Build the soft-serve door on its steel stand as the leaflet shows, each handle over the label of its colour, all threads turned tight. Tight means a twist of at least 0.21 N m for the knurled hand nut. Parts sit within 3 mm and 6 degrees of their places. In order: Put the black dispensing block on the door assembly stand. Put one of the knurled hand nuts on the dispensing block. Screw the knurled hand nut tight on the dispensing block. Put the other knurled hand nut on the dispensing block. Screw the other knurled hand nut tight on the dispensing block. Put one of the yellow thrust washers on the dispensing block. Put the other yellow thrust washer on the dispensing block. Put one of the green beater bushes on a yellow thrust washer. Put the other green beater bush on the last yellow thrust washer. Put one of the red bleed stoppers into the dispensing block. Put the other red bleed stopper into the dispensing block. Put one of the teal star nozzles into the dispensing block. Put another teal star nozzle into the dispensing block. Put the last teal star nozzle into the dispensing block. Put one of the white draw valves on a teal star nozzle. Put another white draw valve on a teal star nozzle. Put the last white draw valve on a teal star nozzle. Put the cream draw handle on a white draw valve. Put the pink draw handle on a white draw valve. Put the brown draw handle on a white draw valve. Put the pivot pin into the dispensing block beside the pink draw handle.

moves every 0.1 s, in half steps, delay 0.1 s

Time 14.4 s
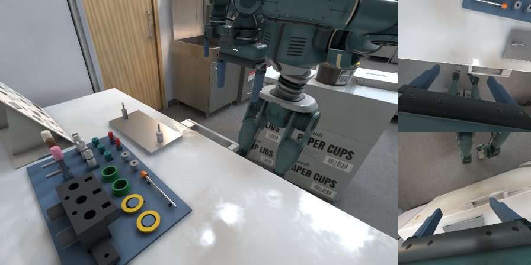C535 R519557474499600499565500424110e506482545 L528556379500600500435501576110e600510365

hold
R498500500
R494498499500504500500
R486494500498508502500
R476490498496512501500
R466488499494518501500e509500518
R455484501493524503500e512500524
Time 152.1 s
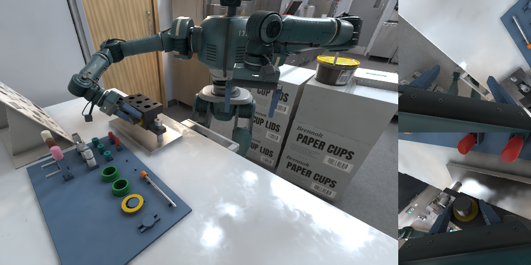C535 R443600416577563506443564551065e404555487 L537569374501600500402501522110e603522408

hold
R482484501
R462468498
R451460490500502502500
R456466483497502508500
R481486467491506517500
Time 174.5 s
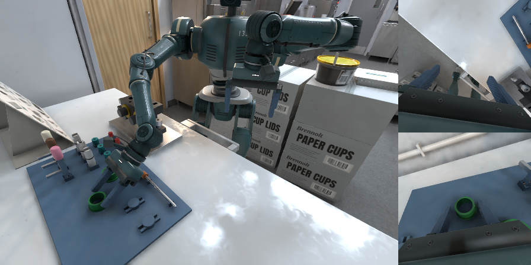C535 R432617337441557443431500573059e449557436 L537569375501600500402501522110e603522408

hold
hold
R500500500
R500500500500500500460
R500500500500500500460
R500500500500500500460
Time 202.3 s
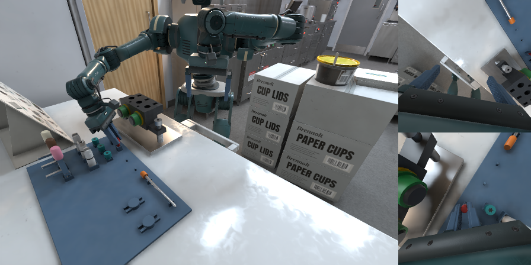C535 R428611396535594499497500400014e403560472 L509569400501600500402501522110e575523433

R500446500500528500500
R503454505500532500500
R507460509500534500500e472482522
R512464514500536500500
R515466521500536500500
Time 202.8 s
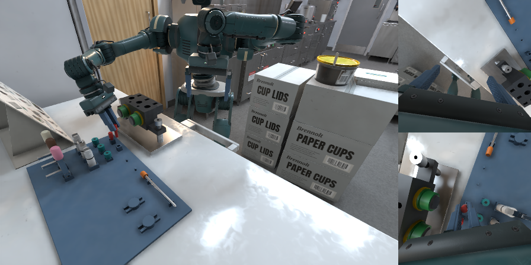C535 R429597397533594490473499404014e397554476 L509569400501600500402501522110e575523433

R518466527500536498500
R519468531500536498500
R519470531500536500500
R521470532502536500500
R521468532502536498500
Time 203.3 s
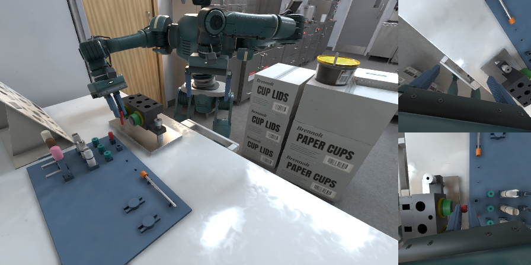C535 R434588405527594479441499419014e389551484 L509569400501600500402501522110e575523433

R519468531500536498500
R519470533500536500500
R519470533502536500500
R521470534502536500500
R519472533500536500500
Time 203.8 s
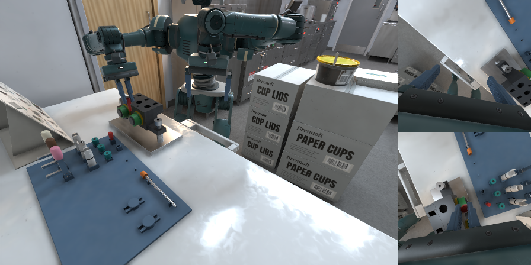C535 R439580414519594471417500444014e386548489 L509569400501600500402501522110e575523433

R517476531500534498500
R516484529500530498500
R511504518500520500500
R505520507502508500500
R502518502502502500500
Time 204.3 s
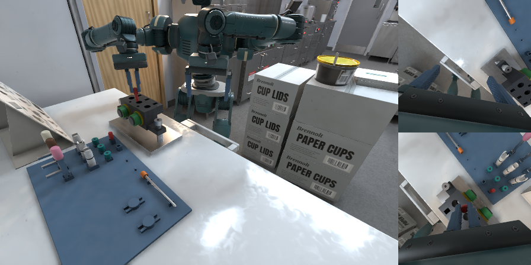C535 R444575422511594466405500470014e385545490 L509569400501600500402501522110e575523433

hold
hold
R500500500
hold
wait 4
R498510500
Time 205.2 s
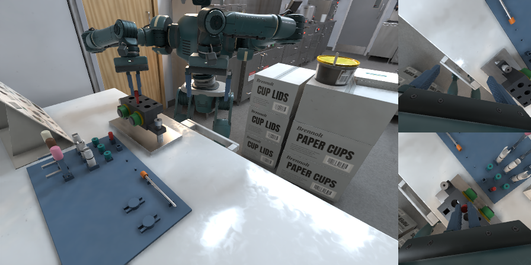C535 R444577422510594467404500471014e385546490 L509569400501600500402501522110e575523433

R496520501498500500500
R498520502
R498512500
hold
hold
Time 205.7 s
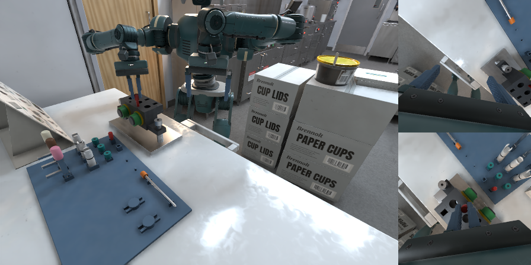C535 R443581422510594466404500471014e384548491 L509569400501600500402501522110e575523433

R500500500
hold
R500504500
R500518500
R500532500
R500532500
R500522502
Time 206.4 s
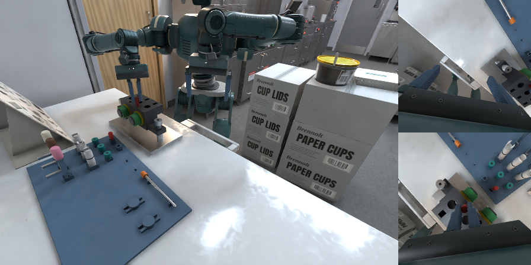C535 R443585422510594466404500471014e384549491 L509569400501600500402501522110e575523433

R500510500
hold
hold
R500502500500500500510
R500502500500500500509
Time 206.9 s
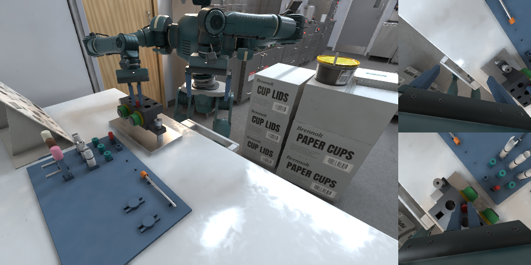C535 R443588422510594466404500471014e384550492 L509569400501600500402501522110e575523433

hold
hold
R502500500
Re498492502
hold
hold
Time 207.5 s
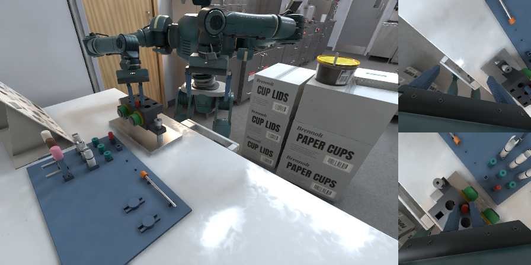C535 R443588422510594466404500471023e384550492 L509569400501600500402501522110e575523433

hold
R497476508
R494450515
R496434514
R497434508500496502500
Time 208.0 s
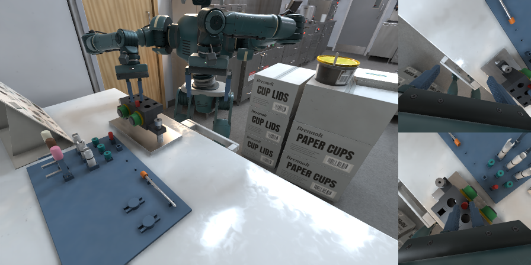C535 R443583424510593466404500471023e383547493 L509569400501600500402501522110e575523433

R499460504498470510500
R500488500495444519500
R500500500492432523500
R500500500492430525500
R500500500492432525500
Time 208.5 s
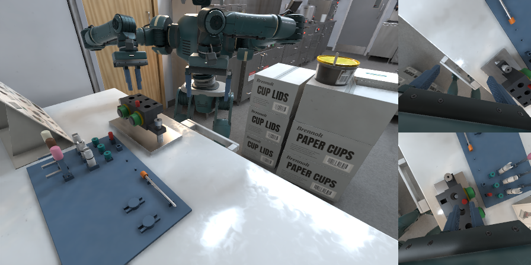C535 R442574425511594466422487439023e383544492 L509569400501600500402501522110e575523433

R500500500492436523500
R500500500496460514500
R500500500499486504500
hold
hold
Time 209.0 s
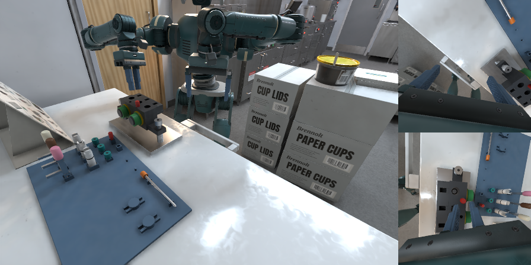C535 R442574425511594467458474413023e383544492 L509569400501600500402501522110e575523433

R481520489503498496500
R463540476507494493503
R448554468512492490500
R441562462512490488500
R437566460512488488500
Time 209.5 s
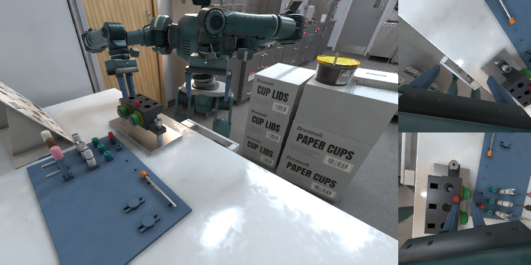C535 R435581421516595472461480410026e382547494 L509569400501600500402501522110e575523433

R437566460514488488503e507520491
R439564462514488488500e513514482
R441560464512490488500e518518475
R456544473507492491500e518518475
R472528483505496497500
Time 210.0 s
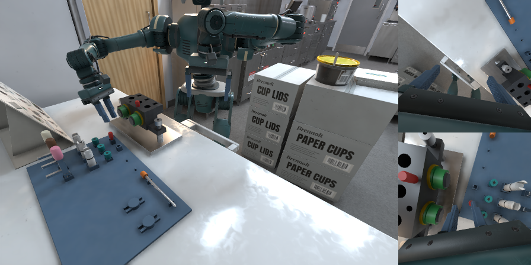C535 R418599410531594487470497405029e386553490 L509569400501600500402501522110e575523433

R487512492
R496504497500500500500
hold
hold
hold
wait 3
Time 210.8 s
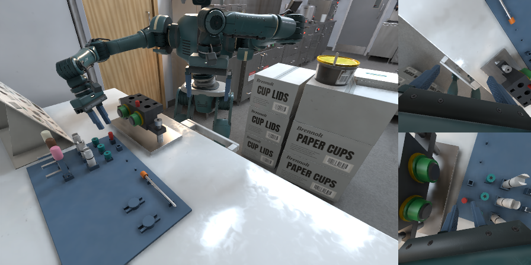C535 R415603407533594490472500404029e387555488 L509569400501600500402501522110e575523433

hold
R506516499
R512532498500498502500
R515540496
R513538496
R510532498
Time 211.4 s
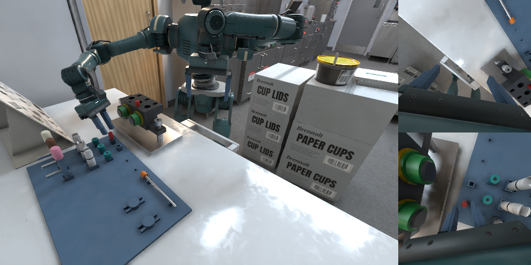C535 R417609407532594490472499404029e388557487 L509569400501600500402501522110e575523433

R506520499
R502508498
hold
R500500500
R500500500500500500471
hold
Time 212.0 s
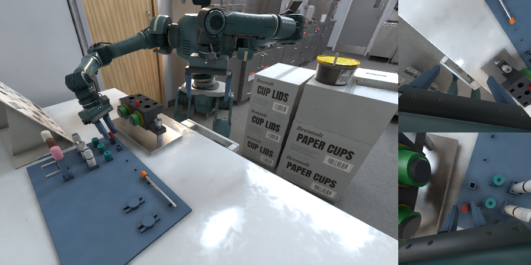C535 R418613406532594490472499404029e389559486 L509569400501600500402501522110e575523433

hold
hold
hold
hold
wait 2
R500476500500502500500
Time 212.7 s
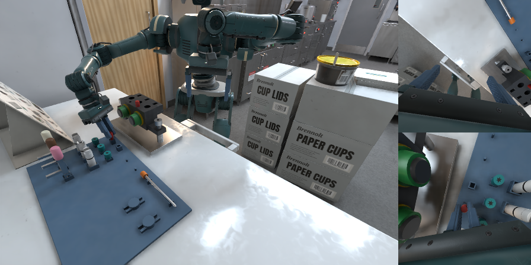C535 R418613406532594490472499404014e389559486 L509569400501600500402501522110e575523433

R500452500500504500500
R500440500500514500500
R502440502500528500500
R507444507500534500500
R512450516500536500500
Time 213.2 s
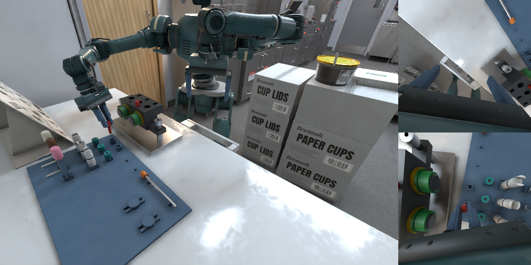C535 R419600407530594485458499409014e387555488 L509569400501600500402501522110e575523433

R518454527500536498500
R521458536500536498500
R524460538500536500500
R526462541502536500500
R526462543502538498500
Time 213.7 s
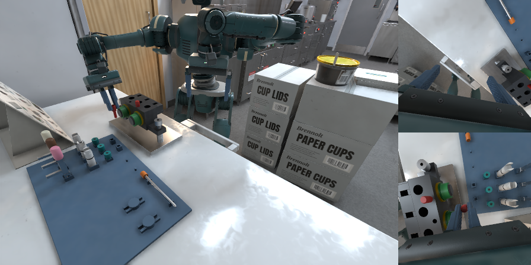C535 R424587416523594475429499429014e382550496 L509569400501600500402501522110e575523433

R524460542500538498500
R524460542500536500500
R524462540502536500500
R524468538502534498500
R521476536500532498500
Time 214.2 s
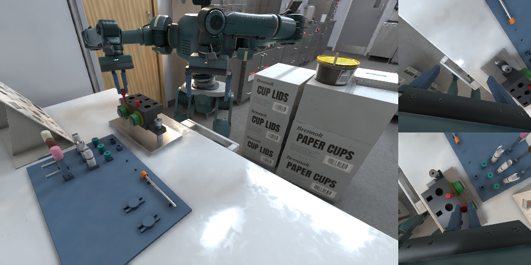C535 R431577427514594469409499458014e379546502 L509569400501600500402501522110e575523433

R512498524500520500500
R506518511502508500500
R502520502
hold
hold
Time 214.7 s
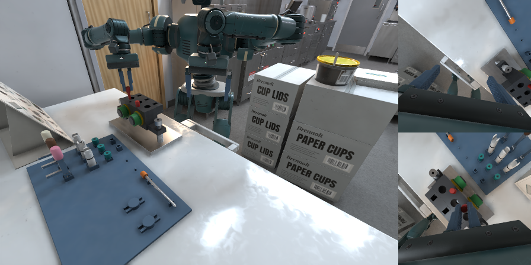C535 R433578432510594468404500470014e378545503 L509569400501600500402501522110e575523433

hold
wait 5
R500508500498500500500
R500516500
R498516500
R498512500
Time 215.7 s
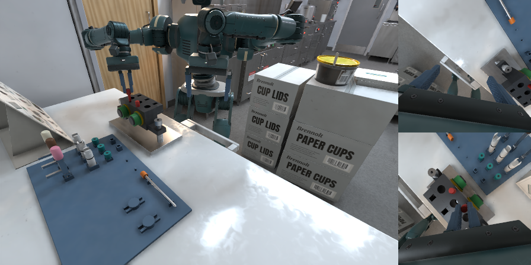C535 R433580432510594467404500470014e378546504 L509569400501600500402501522110e575523433

R500506500
hold
hold
hold
R500518500e497498506
R500536500
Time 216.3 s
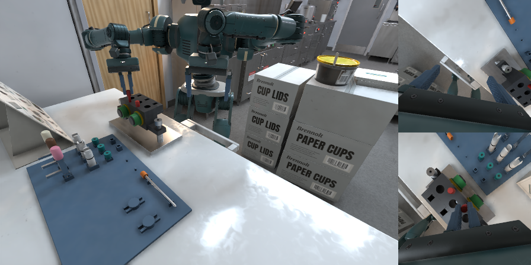C535 R433582431510594467404500470014e378547504 L509569400501600500402501522110e575523433

R500532500
R500522500
R500510500
hold
hold
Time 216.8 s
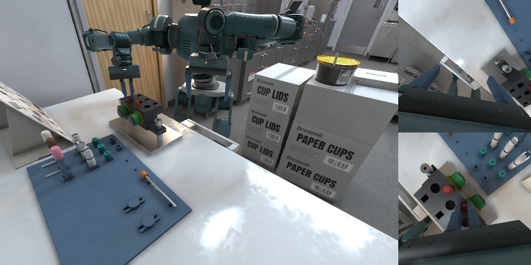C535 R433588431510594467404500470014e378548505 L509569400501600500402501522110e575523433

R500500500500500502510
R500500500500500502508
R500500500500500500500
hold
R500500500
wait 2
R497476508
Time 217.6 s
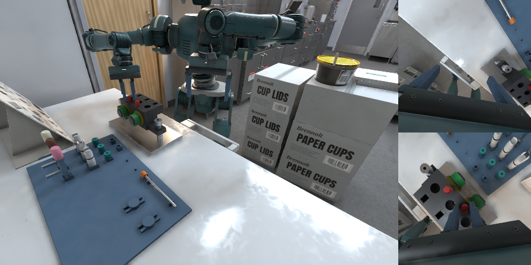C535 R433588431510594467404499471022e378548505 L509569400501600500402501522110e575523433

R493454507
R487466468500502500500
R480492424502502500500
R477508401502502500500
R478514397502504500500
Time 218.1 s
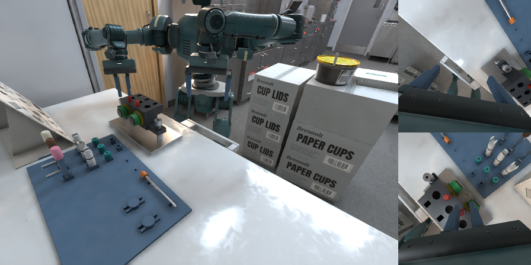C535 R430581425510594467404500471022e380546500 L509569400501600500402501522110e575523433

R478516395
R478520397500504502507
R479532400500504502500
R480546408500504502513
R485566431
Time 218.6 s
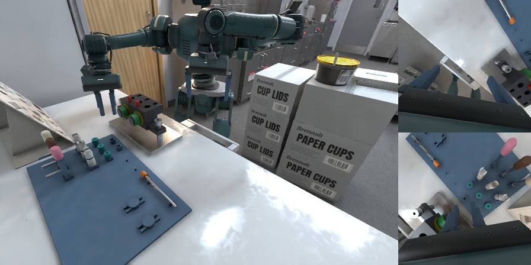C535 R424587396508595469403500474030e391548482 L509569400501600500402501522110e575523433

R489582454500502502500
R494570477
R497548491500502500500
R498524500
R500508500
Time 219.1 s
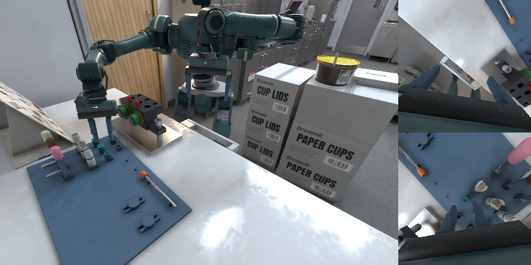C535 R422604385508595470403500476035e399555474 L509569400501600500402501522110e575523433

hold
hold
hold
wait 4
R501516496
R501534492
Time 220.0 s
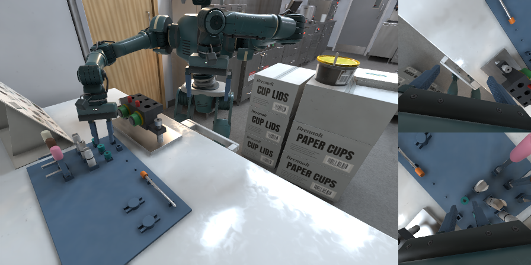C535 R422605385507595470403500477035e399555474 L509569400501600500402501522110e575523433

R504542490
R504538488
R504530490500500502500
R503518494
R500508498
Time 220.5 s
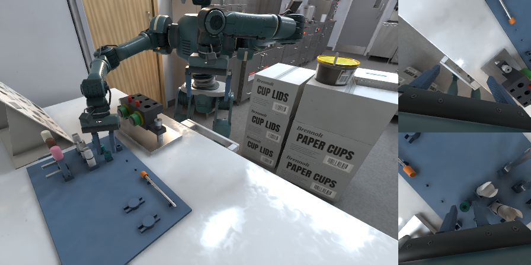C535 R423615382507595470403500476035e402559472 L509569400501600500402501522110e575523433

hold
hold
R500500500500500500464
hold
hold
hold
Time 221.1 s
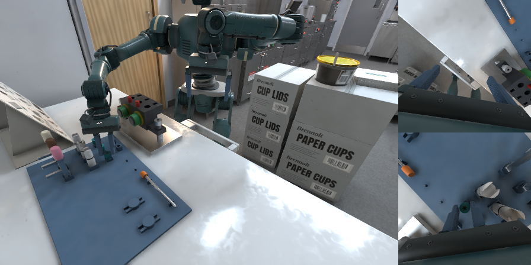C535 R423615382507595470403499477023e403560472 L509569400501600500402501522110e575523433

hold
hold
R500476500
R500450500500502500500
R502424502500510500500
R507412509500518500500e488452502
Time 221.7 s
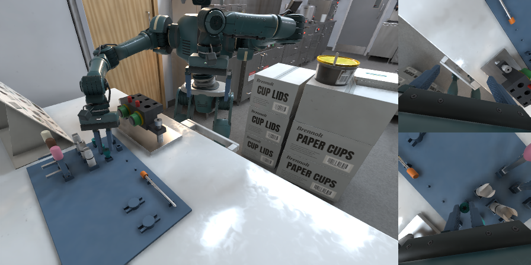C535 R423610382506595469403499477022e402557472 L509569400501600500402501522110e575523433

R520414527500522500500
R533424546500524498500
R545440560500522498500
R552454571502520500500
R555466575502520500500
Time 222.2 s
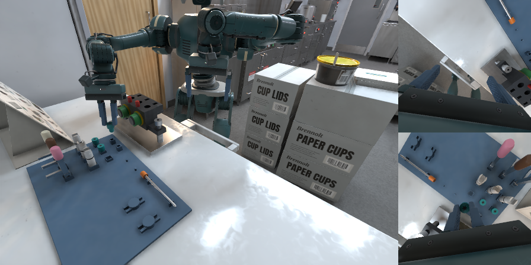C535 R430589391501595468400500497022e396547476 L509569400501600500402501522110e575523433

R557470576502518498500
R559472578502518498500
R559474578502518500500
R553478573502518500500
R547488562502516498500
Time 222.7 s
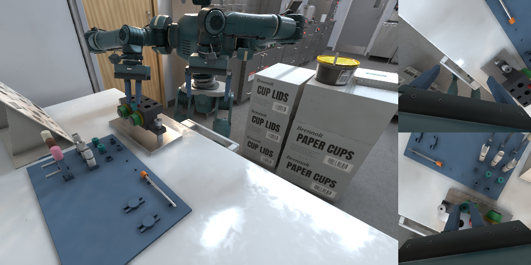C535 R445580413495595469401499515022e393543479 L509569400501600500402501522110e575523433

R530508539
R512522514502502500500
R504520503
hold
hold
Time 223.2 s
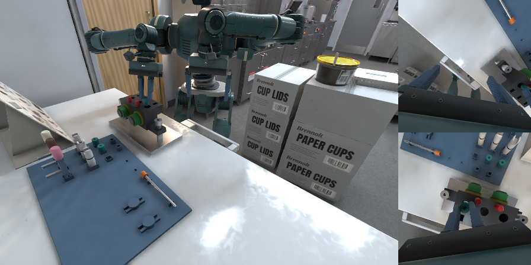C535 R452581422492595470403499522022e394544478 L509569400501600500402501522110e575523433

hold
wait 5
R500508500
R500516500
R500518502
R500516502
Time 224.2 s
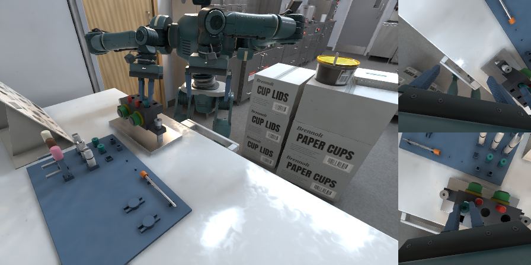C535 R452584422493595470403499522022e394545479 L509569400501600500402501522110e575523433

R500516500
R500514500
R500512500
R500512500
hold
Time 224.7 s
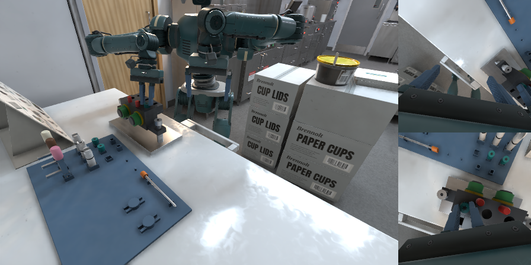C535 R452587422493595470403499522022e393547479 L509569400501600500402501522110e575523433

R500502500
hold
hold
R500500500500500500510
R500500500500500500506
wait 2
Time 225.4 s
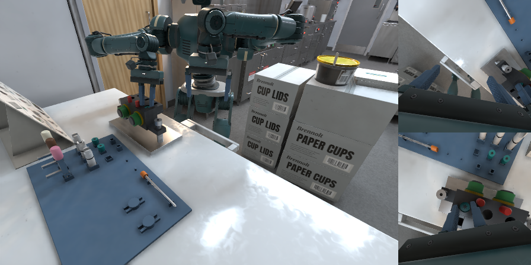C535 R452588422493595470403499522029e393547479 L509569400501600500402501522110e575523433

hold
hold
R501476506
R496454510500504500500
R470466487500512500500
R440488456500522500500
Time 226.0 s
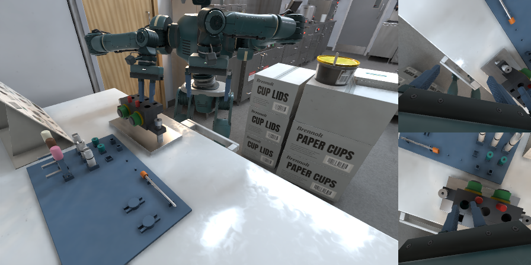C535 R452583423492595470403500524028e393545479 L509569400501600500402501522110e575523433

R424506440500528500500
R421514437498530500500
R419516435498530500500e503500496
R421520437500528500505e507498491
R424532440500530502500
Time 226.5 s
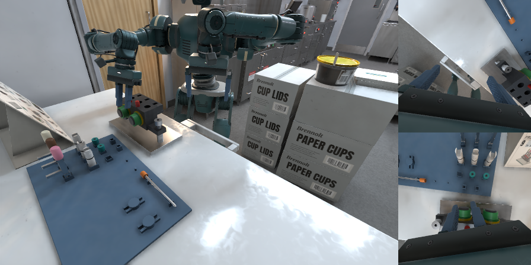C535 R432584408486595473412500547028e392545480 L509569400501600500402501522110e575523433

R432548445498530502506
R448568457498530502500
R468578475498526502500
R484566487498516500500
R495546495500508500500
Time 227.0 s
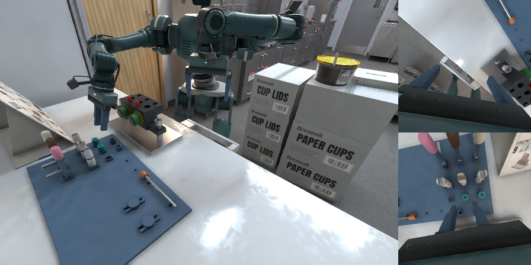C535 R416598395478595478428500570036e397550476 L509569400501600500402501522110e575523433

R500520500500504502500
R502506500
hold
R500500500
hold
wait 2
